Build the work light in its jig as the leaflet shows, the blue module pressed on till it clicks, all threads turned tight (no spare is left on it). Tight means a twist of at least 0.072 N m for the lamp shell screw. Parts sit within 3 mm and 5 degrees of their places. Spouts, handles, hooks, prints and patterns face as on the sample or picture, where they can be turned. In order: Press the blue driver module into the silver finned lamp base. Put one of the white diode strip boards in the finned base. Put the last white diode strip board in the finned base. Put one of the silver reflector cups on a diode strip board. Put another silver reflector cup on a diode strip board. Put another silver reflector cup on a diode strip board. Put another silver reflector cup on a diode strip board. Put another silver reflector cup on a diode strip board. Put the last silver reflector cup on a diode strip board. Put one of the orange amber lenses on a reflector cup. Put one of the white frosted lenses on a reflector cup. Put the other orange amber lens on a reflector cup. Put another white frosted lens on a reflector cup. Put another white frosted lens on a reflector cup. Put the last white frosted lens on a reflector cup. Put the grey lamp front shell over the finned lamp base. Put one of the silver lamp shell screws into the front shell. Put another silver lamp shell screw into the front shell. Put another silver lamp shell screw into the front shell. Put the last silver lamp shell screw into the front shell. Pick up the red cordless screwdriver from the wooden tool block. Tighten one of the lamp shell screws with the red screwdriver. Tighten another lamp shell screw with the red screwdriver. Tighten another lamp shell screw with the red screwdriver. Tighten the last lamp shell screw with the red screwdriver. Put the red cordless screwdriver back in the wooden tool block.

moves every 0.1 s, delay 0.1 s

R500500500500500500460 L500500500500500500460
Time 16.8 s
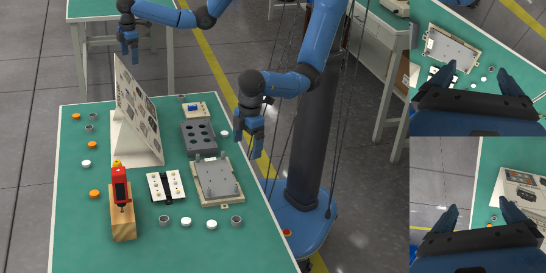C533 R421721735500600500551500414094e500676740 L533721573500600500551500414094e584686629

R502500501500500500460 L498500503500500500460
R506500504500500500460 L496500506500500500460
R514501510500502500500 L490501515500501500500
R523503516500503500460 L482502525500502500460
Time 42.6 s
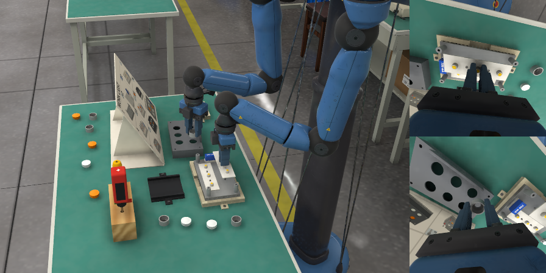C533 R491749635500600501583501444031e560710669 L516750593500600500520500402012e590711571

R503500493499499500500
R501500497
R500500499
hold
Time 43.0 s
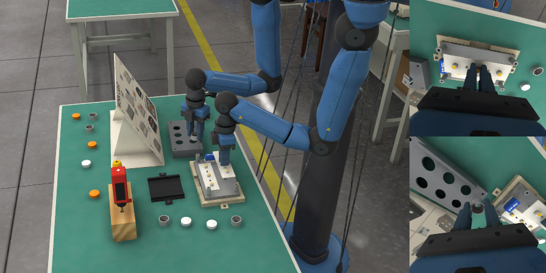C533 R491749633500600500584500445031e560710670 L516750593500600500520500402012e590711571

hold
L500505500
L501511500
L501520500
L500525500500500501500
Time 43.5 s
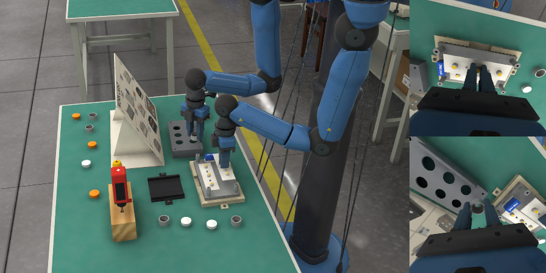C533 R491750633500600500584500445031e560710670 L516755593500600500520500402012e591711571

L500521500
L500514500500500501510
L500507500500500500507
hold
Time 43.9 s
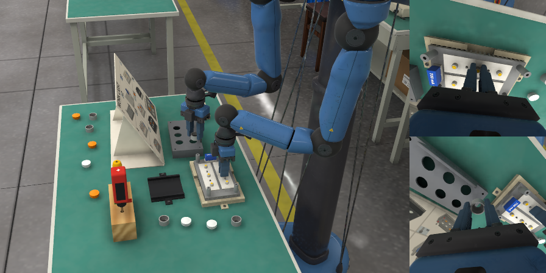C533 R491749633500600500584500445031e560710670 L516762593500600500520500402012e593711570

hold
hold
hold
L501499500
L501494500
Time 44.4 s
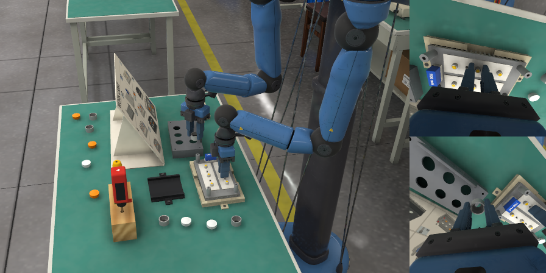C533 R491750633500600500584500445031e560710670 L516762593500600500520500402019e593711570

L500488500
R501500497 L500482496
R502500492 L501480490500500500527
R504500484 L503483477
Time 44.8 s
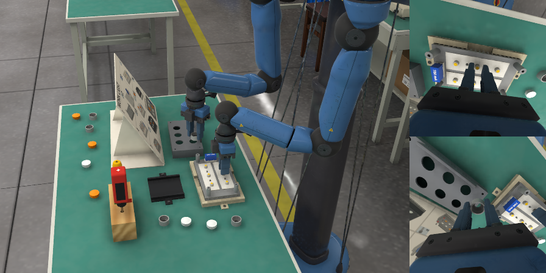C533 R492750632500600500584500445031e559710670 L516756592499600500520500402019e593711570

R507499475 L506487464
R509499464 L507492456
R511500457 L508497451
R511500457 L508501448
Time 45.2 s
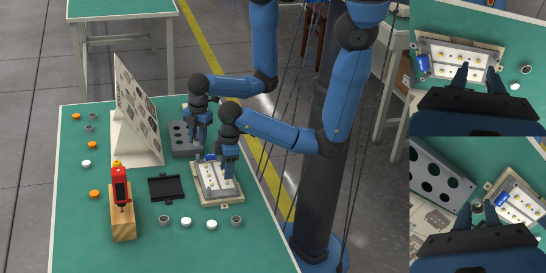C533 R495750619500600501584501445031e552711669 L519751575499600501520501402046e597712569

R510500460 L508502447
R508500468 L508504448
R505499477 L507507451
R503499487 L506509460
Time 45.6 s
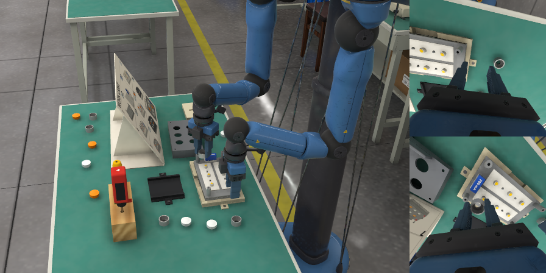C533 R499750603500600501584500445031e546712663 L523752552500600501520501402046e599712568

R502500495 L504510471
R501500499 L502510483
L501507493
L500504499
